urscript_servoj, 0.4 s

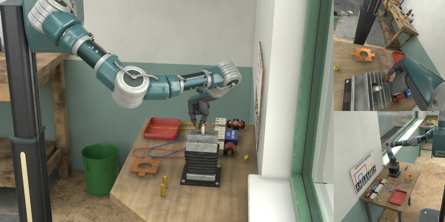R joints 52 25 -51 66 88 -102 -103, 523 -96 181, 0 2 -100, -72 70 1, 2, tips 16 35 124, 16 58 125, 7 45 63, -10 42 56, -22 42 51. Torso joints 877. Base. Camera 475 -1678 829, -3 93 -36, 100 4 0
servoj([0.9068, 0.4419, -0.8834, 1.1590, 1.5295, -1.7868, -1.7993])
rq_move(251)
set_thumb([0.016, 0.035, 0.124])
set_index([0.016, 0.058, 0.125])
set_middle([0.007, 0.045, 0.063])
set_ring([-0.010, 0.042, 0.056])
set_little([-0.022, 0.042, 0.051])
set_torso([0.877])
set_base([0.000, 0.000, 0.0000])

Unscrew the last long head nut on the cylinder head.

servoj([0.9009, 0.4445, -0.8762, 1.1638, 1.5228, -1.7768, -1.7680])
rq_move(255)
set_thumb([0.016, 0.039, 0.123])
set_index([0.017, 0.053, 0.124])
set_little([-0.021, 0.042, 0.051])
set_base([0.000, 0.000, 0.0001])
